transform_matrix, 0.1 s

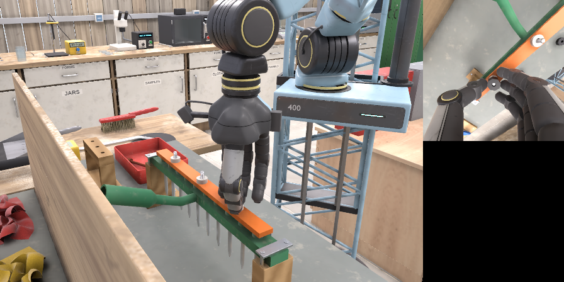R 666 -46 176, 0 0 -100, -99 -12 0, 26, tips 0 -25 176, 30 15 176, 0 25 179, -30 15 176. Camera 1210 144 495, -85 -38 -36, -40 92 -1
matrix: 0.124 -0.992 0.003 0.666 -0.992 -0.124 -0.001 -0.046 0.001 -0.003 -1.000 0.176; gripper: 0.026; thumb: 0.000 -0.025 0.176; index: 0.030 0.015 0.176; middle: 0.000 0.025 0.179; ring: -0.030 0.015 0.176

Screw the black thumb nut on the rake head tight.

matrix: 0.502 -0.865 0.003 0.665 -0.865 -0.502 0.000 -0.047 0.001 -0.003 -1.000 0.177; gripper: 0.039; thumb: 0.000 -0.033 0.175; index: 0.030 0.027 0.177; middle: 0.000 0.032 0.178; ring: -0.030 0.026 0.177
